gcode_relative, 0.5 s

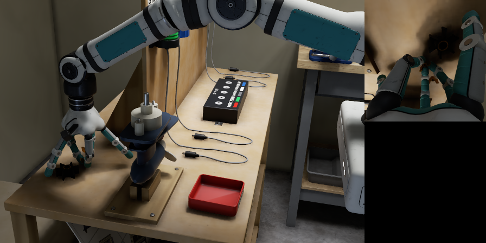R 764 -47 21, 0 0 -100, 64 -77 0, 10, tips 0 -12 147, 100 -33 139, 8 10 147, -9 11 147, -106 -35 135. Base. Camera 278 882 606, 22 -88 -42, -97 -25 2

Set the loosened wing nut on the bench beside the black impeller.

G91 G1 X0.0 Y-0.5 Z-5.5 A0.0 B0.0 C0.0 S0.0
